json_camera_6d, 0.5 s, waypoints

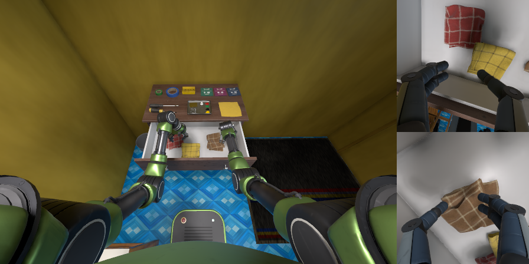R 190 44 1036, 0 58 82, -28 78 -56, 56, tips 0 -37 146, 12 35 146, -12 36 146. L -140 47 898, -18 55 82, 97 -3 23, 53, tips 0 36 145, 12 -35 147, -12 -35 147. Base. Head 0 54. Camera 921, 0 -58 -81
{"right": {"position": [0.190, 0.044, 1.036], "rotation": [0.959, 0.234, -0.160, -0.284, 0.782, -0.555], "gripper": 0.056, "thumb": [0.000, -0.037, 0.146], "index": [0.012, 0.035, 0.146], "middle": [-0.012, 0.036, 0.146]}, "left": {"position": [-0.140, 0.047, 0.898], "rotation": [-0.155, -0.835, 0.528, 0.972, -0.032, 0.234], "gripper": 0.053, "thumb": [0.000, 0.036, 0.145], "index": [0.012, -0.035, 0.147], "middle": [-0.012, -0.035, 0.147]}, "base": [0.000, 0.000, 0.000], "head": [-0.001, 0.948]}

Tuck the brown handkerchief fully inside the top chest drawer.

{"right": {"position": [0.190, 0.051, 1.051], "rotation": [0.983, 0.151, -0.105, -0.184, 0.799, -0.572], "gripper": 0.056, "thumb": [0.000, -0.037, 0.146], "index": [0.012, 0.036, 0.146], "middle": [-0.012, 0.036, 0.146]}, "left": {"position": [-0.140, 0.047, 0.898], "rotation": [-0.155, -0.835, 0.528, 0.972, -0.032, 0.235], "gripper": 0.054, "thumb": [0.000, 0.035, 0.145], "index": [0.012, -0.035, 0.147], "middle": [-0.012, -0.035, 0.147]}, "base": [0.000, 0.000, 0.000], "head": [-0.001, 0.949]}
